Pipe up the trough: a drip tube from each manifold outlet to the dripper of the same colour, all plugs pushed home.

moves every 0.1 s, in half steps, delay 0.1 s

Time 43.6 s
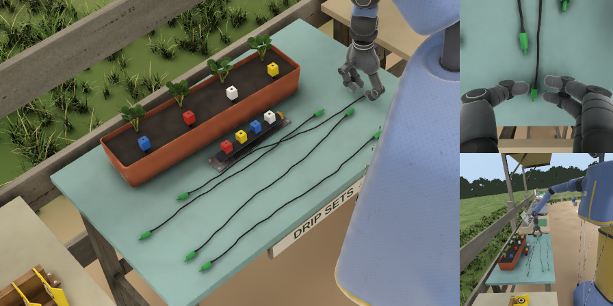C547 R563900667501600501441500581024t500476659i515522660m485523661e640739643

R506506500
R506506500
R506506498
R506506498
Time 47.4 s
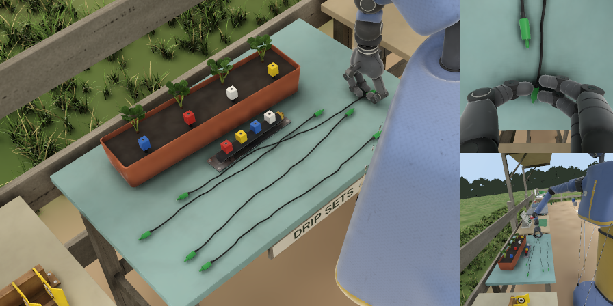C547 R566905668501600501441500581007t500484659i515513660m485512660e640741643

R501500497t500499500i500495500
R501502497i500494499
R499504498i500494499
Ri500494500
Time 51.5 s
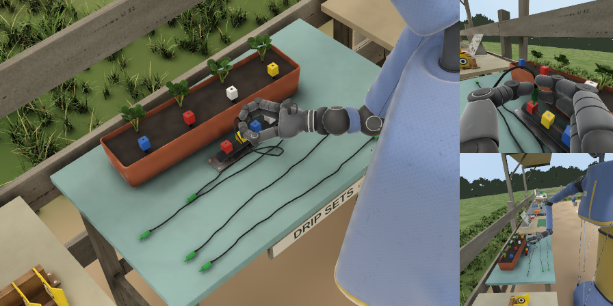C547 R470873617401505516516499599003t500485659i515507660m485513661e613780640

R461528502e457544482
R477516499
R491506499
hold
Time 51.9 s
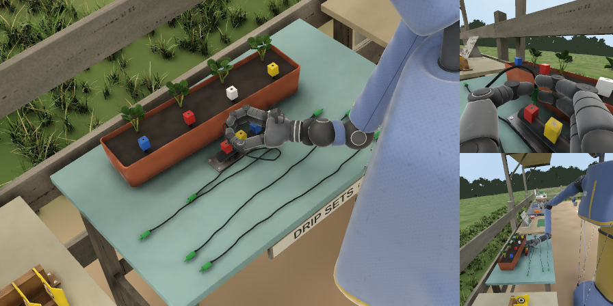C547 R463878618402501518518499598003t500485659i515507660m485513661e603790636

hold
hold
hold
hold
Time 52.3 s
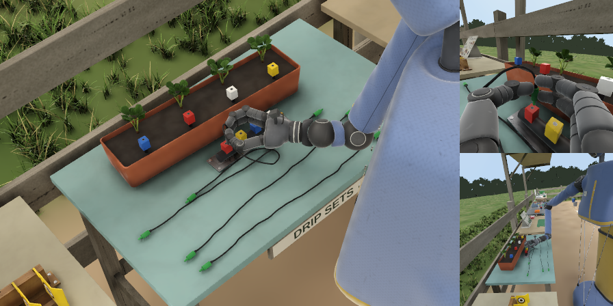C547 R462878618402501518518499598003t500485659i515507660m485512661e602790636

hold
hold
hold
hold
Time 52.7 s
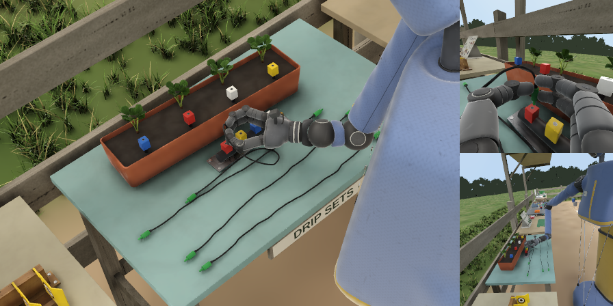C547 R462878618402501518518499598003t500485659i515507660m485512661e602790636

hold
hold
Rt500508496i500494497m500492496
R499500496t500515491i500489493m500486493
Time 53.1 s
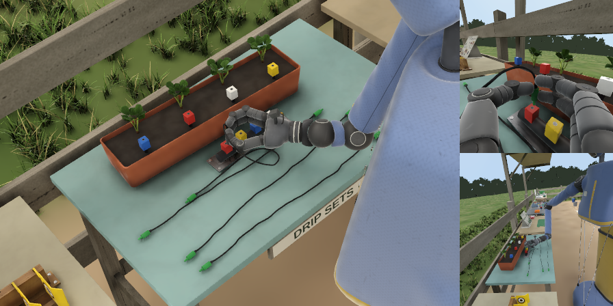C547 R463878618402501518518499598003t500485659i515507660m485512661e602790636

R499504496t500522485i500483488m500480488
R498508494503500501500i500483488
R499508496t500520487i500484489
R497508497i500484489
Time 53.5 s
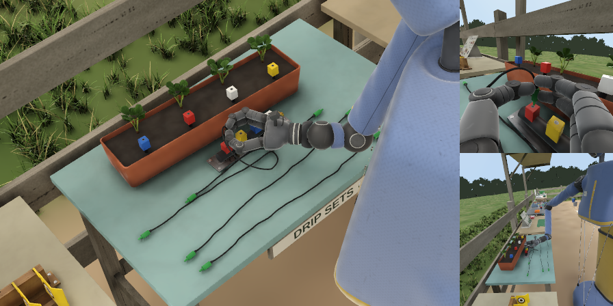C547 R462880617402501518518498598000t500486658i515505660m485512661e602791635

R496506495t500521486i500483489
R498506494m500479488
R497504497t500521485i500482488m500479487
R497502499t500522485m500478487
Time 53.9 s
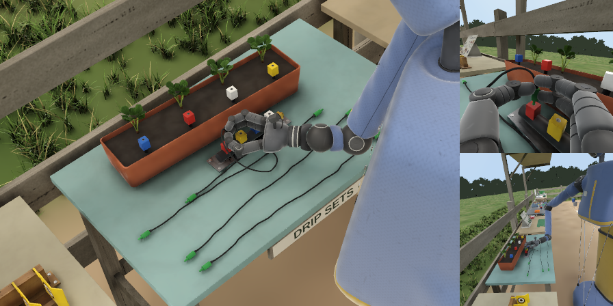C547 R462882617402501518518498598000t500487658i515505660m485512661e601793634

R497500497
R497500497t500522484
R496500499i500481487
R496500499
